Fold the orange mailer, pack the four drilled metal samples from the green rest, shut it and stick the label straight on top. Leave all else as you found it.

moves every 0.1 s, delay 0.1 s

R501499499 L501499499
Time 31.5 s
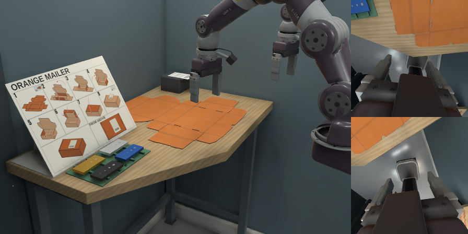C523 R600594570501600500573500568094e651501539 L528602532501600500573499569094e572510491

R501497499 L501496499
R501490500e500491500 L501489500e500491500
R501481500e500482500 L501481500e500482501
R501474499e500477500 L501475499e500477500
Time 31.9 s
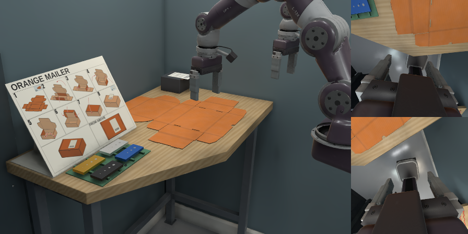C523 R600591570501600500573500568094e651500539 L528599532501600500573499569094e572509491

R501473499e501477499 L501473499e501478499
R501475499e500478500 L501475500e500478500
R501481500e498479501 L501480500e499480501
R501488500e497483502 L501488500e498484502
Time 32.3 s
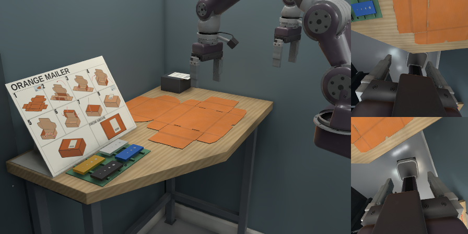C523 R600581570501600500573500568094e652490539 L528588532501600500573499569094e573499491

hold
L501499499
hold
hold
